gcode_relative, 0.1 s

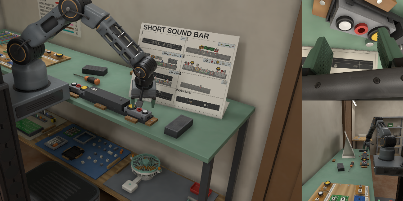R 277 -454 83, 23 20 -95, -64 77 1, 70. Base. Camera -635 -1152 695, 72 52 -46, 60 -80 4

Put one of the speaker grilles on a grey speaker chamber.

G91 G1 X0.5 Y-24.2 Z-0.8 A1.0 B-1.8 C-5.6 S70.3
